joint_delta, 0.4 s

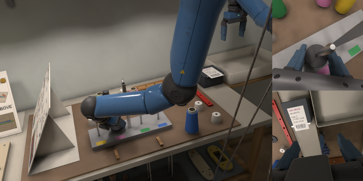R joints 4 26 88 0 -114 -4, 577 -251 272, 0 0 -100, 0 -100 0, 94. L joints 54 5 73 38 -82 79, 402 424 68, 47 -40 -79, -64 -77 0, 54. Torso joints 845. Base. Camera -410 529 694, 84 -21 -51, -30 -95 -10

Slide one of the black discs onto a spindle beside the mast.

R500501499500500500500 L499515444504532475514 B500500500
